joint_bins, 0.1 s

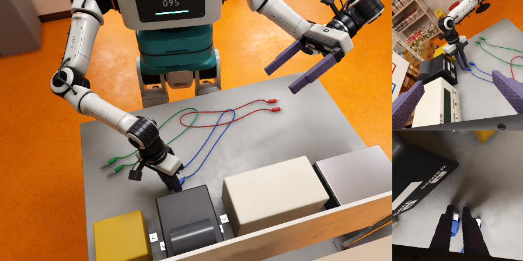R joints 70 17 -70 71 -112 81 89, 588 -47 819, 16 20 -97, -61 -75 -26, 17. L joints 29 49 18 109 -72 97 -59, 436 268 1100, 35 -81 -46, -90 -15 -42, 128. Torso joints 320. Base. Camera 945 11 1650, -56 3 -83, 10 99 -3

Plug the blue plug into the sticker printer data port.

128 128 128 128 128 128 128 0 128 128 128 128 128 128 128 255 128 128 128 128
